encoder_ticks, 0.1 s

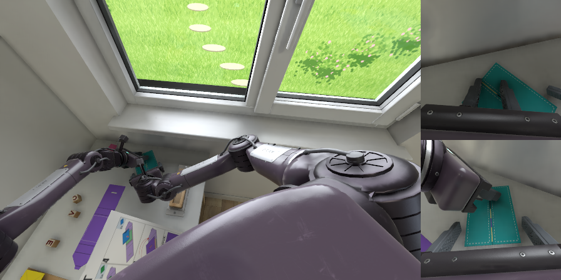R joints 45 10 -97 74 15 -65 -95, 549 48 784, 77 -2 -64, -3 -100 0, 110. L joints 61 22 -93 53 -29 7 -121, 640 44 778, 33 -53 -78, -85 -53 0, 33. Torso joints 771. Base. Camera 118 -36 1473, 51 -30 -81, -50 -86 0
2562,2167,941,2895,2215,1305,970,110,2747,2296,990,2655,1717,2125,676,33,771,0,0,2048

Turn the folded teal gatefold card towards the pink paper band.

2559,2164,938,2886,2215,1312,972,110,2744,2290,987,2644,1717,2125,676,33,771,0,0,2048
